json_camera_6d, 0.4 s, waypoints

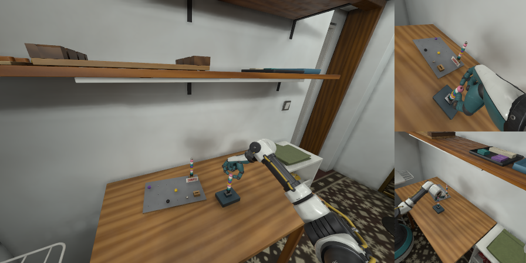R 165 224 685, -20 95 22, -71 -30 64, 11, tips 17 28 107, 18 64 108, 6 44 67, -10 42 60, -21 40 54. Base. Camera 628, 3 -92 -40
{"arm": {"position": [0.165, 0.224, 0.685], "rotation": [-0.672, 0.026, -0.740, -0.712, -0.298, 0.636], "gripper": 0.011, "thumb": [0.017, 0.028, 0.107], "index": [0.018, 0.064, 0.108], "middle": [0.006, 0.044, 0.067], "ring": [-0.010, 0.042, 0.060], "little": [-0.021, 0.040, 0.054]}, "base": [0.000, 0.000, 0.000]}

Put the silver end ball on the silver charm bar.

{"arm": {"position": [0.166, 0.223, 0.684], "rotation": [-0.675, 0.020, -0.738, -0.708, -0.300, 0.639], "gripper": 0.013, "thumb": [0.017, 0.028, 0.106], "index": [0.017, 0.067, 0.107], "middle": [0.006, 0.044, 0.073], "ring": [-0.010, 0.040, 0.063], "little": [-0.021, 0.040, 0.056]}, "base": [0.000, 0.000, 0.000]}
